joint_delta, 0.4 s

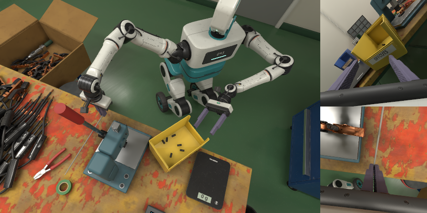R joints 17 128 -44 71 -49 85 3, 222 -704 811, 0 0 -100, -71 -70 0, 4. L joints 101 4 -109 101 -4 -34 -106, 485 -261 816, 49 -85 -17, -75 -31 -59, 92. Torso joints 83. Camera 687 -640 1659, -41 23 -88, 38 92 6

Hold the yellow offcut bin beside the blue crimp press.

R501500500500500499500497 L547432442538494358421500
